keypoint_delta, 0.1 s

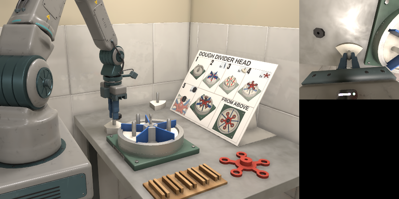R -134 375 1011, -1 100 0, 62 0 -78, 13. Base. Camera 1257, 0 30 96, 100 0 0

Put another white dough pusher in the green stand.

R500497500508500490492500510 B500500500
